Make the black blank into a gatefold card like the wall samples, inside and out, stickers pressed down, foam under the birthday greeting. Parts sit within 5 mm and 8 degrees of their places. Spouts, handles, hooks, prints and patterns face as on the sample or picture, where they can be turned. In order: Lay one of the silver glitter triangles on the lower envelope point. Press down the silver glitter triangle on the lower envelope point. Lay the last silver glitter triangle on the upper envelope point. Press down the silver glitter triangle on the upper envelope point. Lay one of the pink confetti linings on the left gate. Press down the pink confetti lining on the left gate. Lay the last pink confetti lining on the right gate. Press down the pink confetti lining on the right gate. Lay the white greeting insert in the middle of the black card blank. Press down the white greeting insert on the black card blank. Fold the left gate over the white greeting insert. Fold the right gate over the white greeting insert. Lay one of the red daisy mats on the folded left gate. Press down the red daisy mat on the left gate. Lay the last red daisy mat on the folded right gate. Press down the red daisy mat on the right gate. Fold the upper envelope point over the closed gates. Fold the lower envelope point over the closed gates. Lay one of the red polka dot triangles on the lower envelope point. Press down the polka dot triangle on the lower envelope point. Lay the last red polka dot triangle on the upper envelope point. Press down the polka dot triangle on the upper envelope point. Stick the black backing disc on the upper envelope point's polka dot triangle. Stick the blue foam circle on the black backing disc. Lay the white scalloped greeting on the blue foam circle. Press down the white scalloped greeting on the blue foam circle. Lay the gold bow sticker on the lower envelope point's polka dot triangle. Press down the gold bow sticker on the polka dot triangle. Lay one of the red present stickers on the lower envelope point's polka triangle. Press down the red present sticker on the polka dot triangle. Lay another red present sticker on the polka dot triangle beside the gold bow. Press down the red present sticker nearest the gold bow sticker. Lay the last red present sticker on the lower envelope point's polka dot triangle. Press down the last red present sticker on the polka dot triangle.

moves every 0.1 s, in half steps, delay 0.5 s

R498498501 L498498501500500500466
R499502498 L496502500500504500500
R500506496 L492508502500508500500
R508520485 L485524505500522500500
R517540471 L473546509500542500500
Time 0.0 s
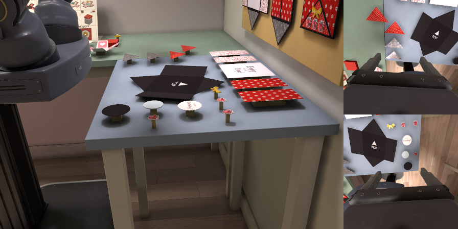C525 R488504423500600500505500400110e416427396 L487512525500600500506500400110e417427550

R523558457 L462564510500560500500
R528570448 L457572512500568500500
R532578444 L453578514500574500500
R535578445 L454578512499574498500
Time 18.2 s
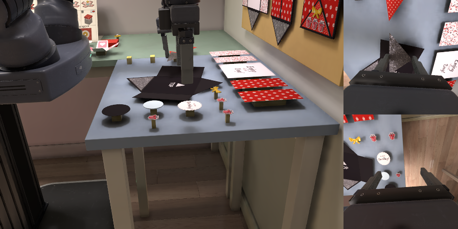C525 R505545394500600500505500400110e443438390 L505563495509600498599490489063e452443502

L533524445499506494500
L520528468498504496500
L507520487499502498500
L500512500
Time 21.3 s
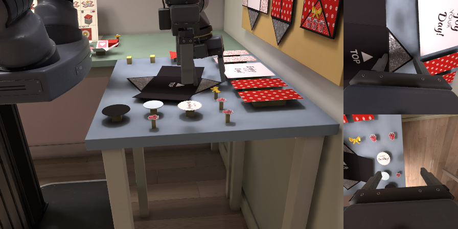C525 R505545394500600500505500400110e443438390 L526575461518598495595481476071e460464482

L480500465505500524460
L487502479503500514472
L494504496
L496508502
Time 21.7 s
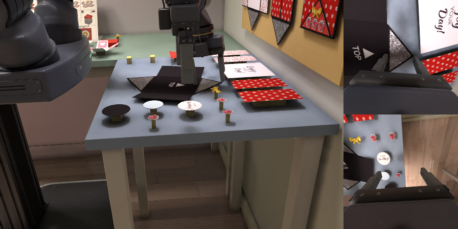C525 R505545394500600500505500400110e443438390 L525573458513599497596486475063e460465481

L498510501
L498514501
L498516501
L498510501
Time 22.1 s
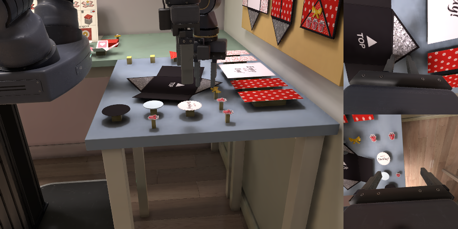C525 R505545394500600500505500400110e443438391 L522574453500600500597500475031e462471479

L498502501
L498488501
L500474504
L504474518
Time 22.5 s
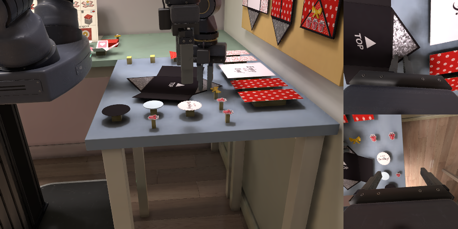C525 R505545394500600500505500400110e443438391 L522577453500600500597500475013e462473478

L510488533
L513498540
L514502538
L509514522
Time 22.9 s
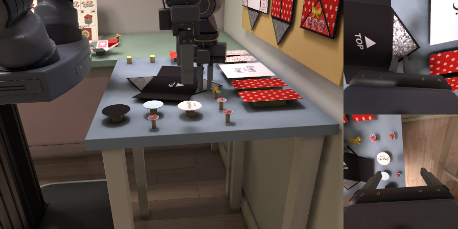C525 R505545394500600500505500400110e443438390 L522575453500600500597500475013e462473478

L502528508
L498522501
L496504500
L496490500
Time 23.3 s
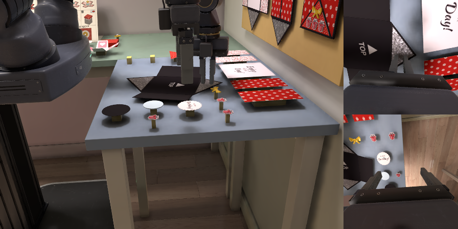C525 R505545394500600500505500400110e443438391 L524574459500600500597500475013e464470482

L497476504
L500474518
L499488534
L501498542
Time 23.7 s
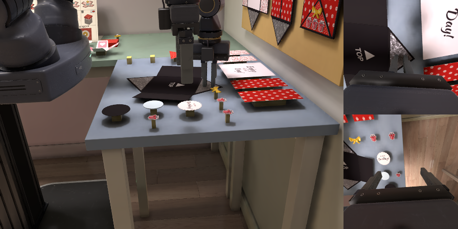C525 R505545394500600500505500400110e443438390 L525577461500600500597500475013e465472483

L502502539
L499514525
L497526508
L496522502
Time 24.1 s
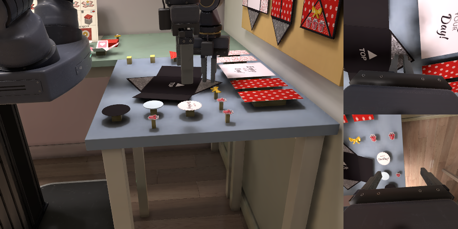C525 R505545394500600500505500400110e443438390 L525573463500600500597500475013e465470484

hold
hold
hold
L498500501
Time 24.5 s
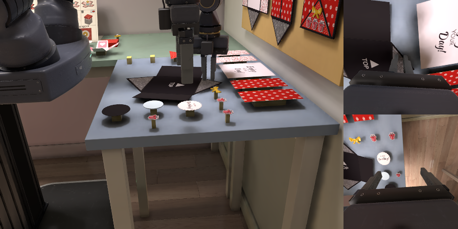C525 R505545394500600500505500400110e443438390 L526576470500600500597500475013e466468488

L499488503
L501460506500504500500
L503434514500512500540
L509430540500532500540
L517444565500554500540
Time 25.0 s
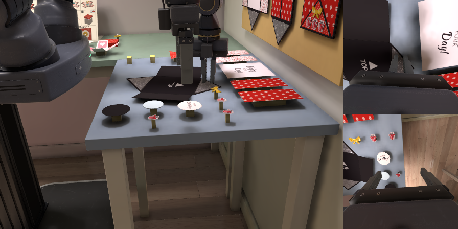C525 R505545394500600500505500400110e443438390 L526577470500600500597500475013e467470487

L524468580500568500540
L525490581500572500540
L524498584500574500540
L524498584500574500500
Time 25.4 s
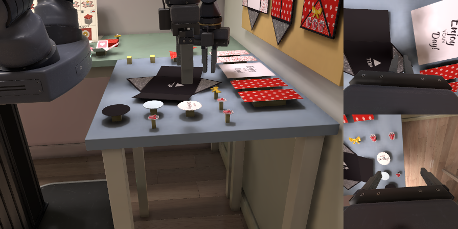C525 R505545394500600500505500400110e443438390 L527567472500600500595500468013e465465489

L524498584500572500500
L524502584500572500500
L519520564499558498500
L512540546499540498500
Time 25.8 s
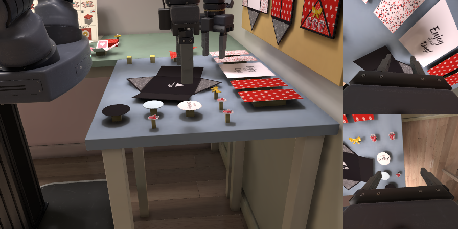C525 R505545394500600500505500400110e443438390 L533562489500600500566500425053e468460503

L505544524502520499500
L501540506
L498526501500500500500
L496516502
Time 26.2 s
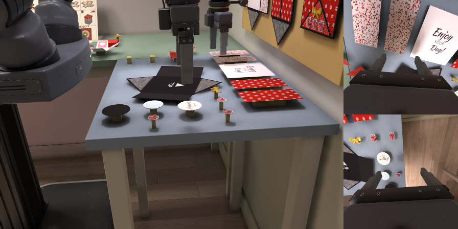C525 R505545394500600500505500400110e443438390 L539563507500600500519500402080e472462518

hold
hold
hold
hold
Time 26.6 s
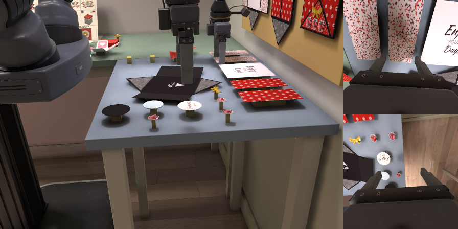C525 R505545394500600500505500400110e443438390 L540572511500600500505500400080e476468522

L498498501500500500478
hold
hold
hold
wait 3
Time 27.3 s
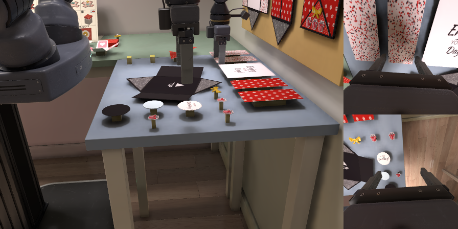C525 R505545394500600500505500400110e443438390 L540573511500600500506500400080e476469522

L496496502
L496492500
L494492501
L494494501
hold
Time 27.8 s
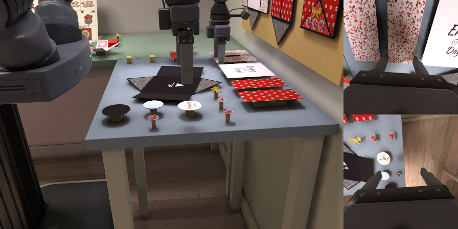C525 R505545394500600500505500400110e443438390 L540573511500600500506500400067e476469522

L491496500
hold
hold
hold
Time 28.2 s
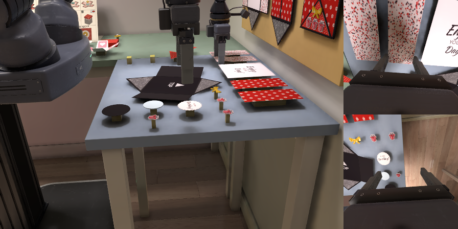C525 R505545394500600500505500400110e443438390 L540572511500600500506500400067e476468522

L496496502
L498496501
L498494501
L498490501
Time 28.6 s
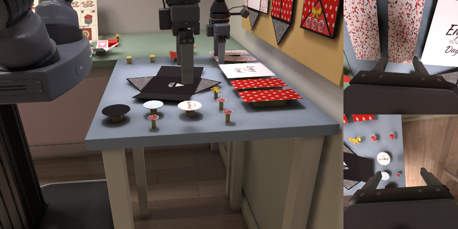C525 R505545394500600500505500400110e443438390 L540572511500600500506500400067e476468522

L496490502
L496488502
L498482501
L500462500
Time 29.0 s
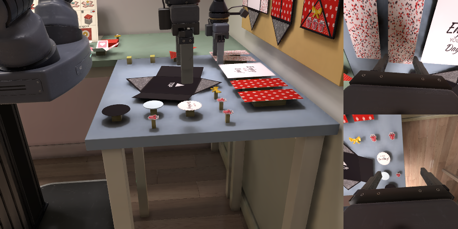C525 R505545394500600500505500400110e443438390 L539571511500600500506500400067e475467522

L497438499
L480424492502506499500
L457426481505510497500
L429452470510514497500
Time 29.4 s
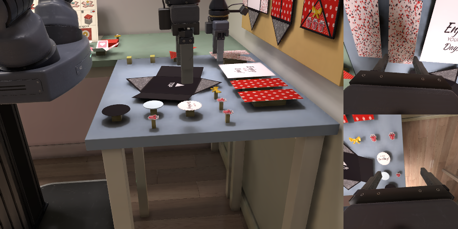C525 R505545394500600500505500400110e443438390 L539569511500600500506500400067e475466522

L411480464511518499500
L403496463512518501500
L403498461512518501500
L404500461511520499500
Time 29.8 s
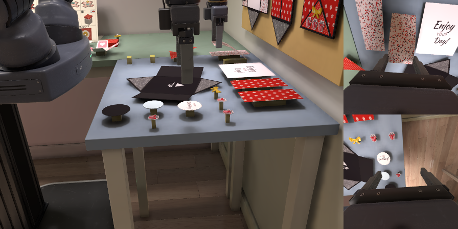C525 R505545394500600500505500400110e443438390 L536556510501600501503501400067e470459522

L405502462511518499500
L422510470509514500500
L442520478507512501500
L470520490
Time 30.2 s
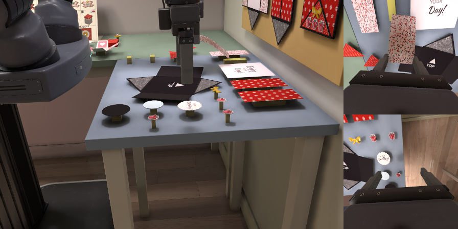C525 R505545394500600500505500400110e443438390 L517551502502600509490509401067e459445517

L489514496
hold
L498502501500500500500
hold
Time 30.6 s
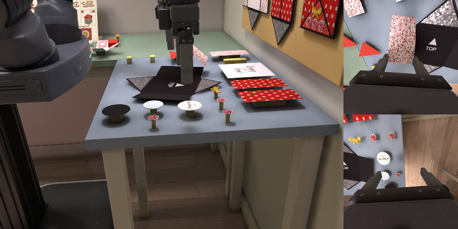C525 R505545394500600500505500400110e443438390 L499553494505599516477517404067e448438510

hold
L497502504
L496510504
L491524509
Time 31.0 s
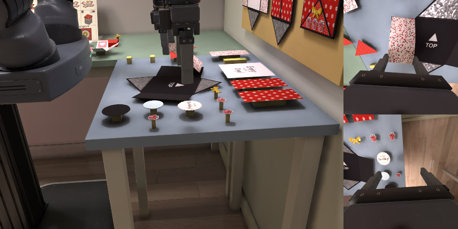C525 R505545394500600500505500400110e443438390 L496556493505598517476518405067e448439508

L486536512
L482542513
L480542514
L482538513500498500500
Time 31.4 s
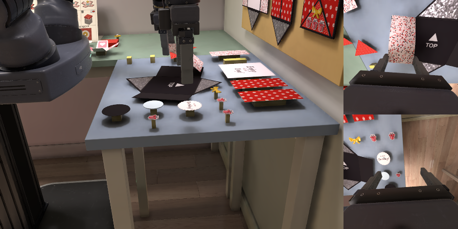C525 R505545394500600500505500400110e443438390 L496556494505598517476518405067e448439508

L486536512
L488530508500500500500
L490526507
L495518507
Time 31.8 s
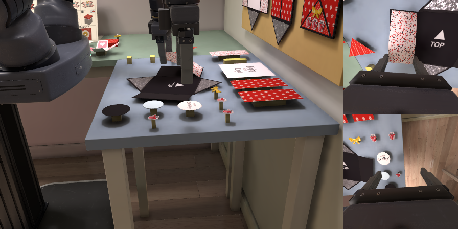C525 R505545394500600500505500400110e443438390 L493565496505598517476518405067e451441506

L498510505500500500510
L499504503500500500509
L498500501
hold
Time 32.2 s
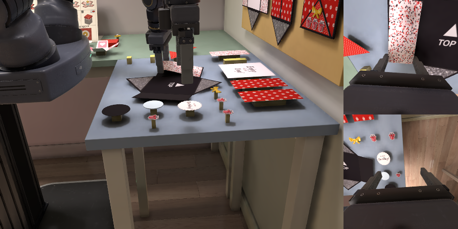C525 R505545394500600500505500400110e443438390 L491572498504598518476518405067e454445503

hold
hold
hold
hold
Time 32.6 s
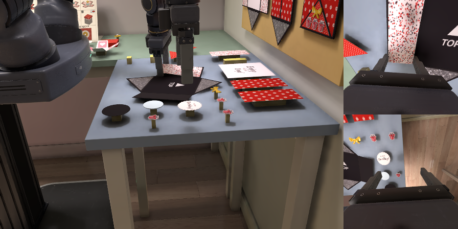C525 R505545394500600500505500400110e443438390 L491575499504598518476518405075e456447502

L498492501
L498486501497500499460
L506490499489500501460
L513498500482500504460
L518500500477500507500
L518498500478500504500
L512500501486500503460
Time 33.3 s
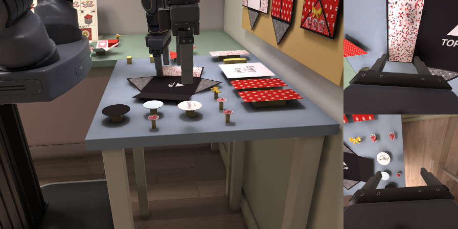C525 R505545394500600500505500400110e443438390 L491574498504598518476518405076e456446502

L503504501496500500468
L498510501
L497514499
L498516501
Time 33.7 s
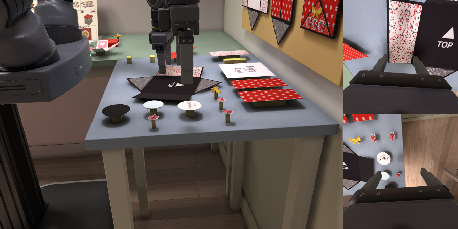C525 R505545394500600500505500400110e443438390 L493573498501600506476506403062e459446513

L498518501
L498512501
L498502501
L499488503
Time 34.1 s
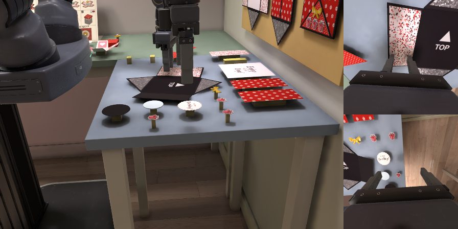C525 R505545394500600500505500400110e443438390 L495574498500600500476500403029e461448518

L501472502
L516474496
L536488491
L545498491
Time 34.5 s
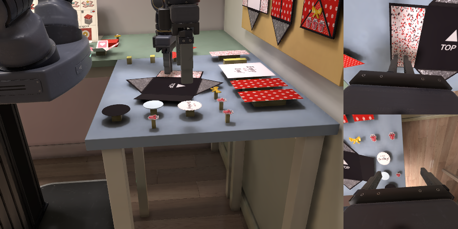C525 R505545394500600500505500400110e443438390 L495577498500600500476500403015e463449517

L542502490
L524518495
L508532498
L500522500
